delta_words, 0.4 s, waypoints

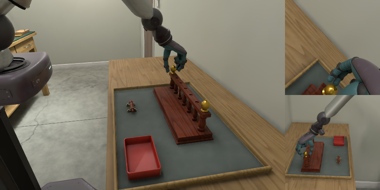R 128 279 748, -1 100 1, 92 1 39, 36, tips 15 21 124, 24 72 126, 6 73 125, -10 41 65, -21 39 60. Base. Camera 1265, -1 48 88, 100 2 0

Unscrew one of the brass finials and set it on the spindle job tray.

R right 2 up 3 cw 39 open 1t500500500i500500500m500500500r500499501l500500500 B500500500
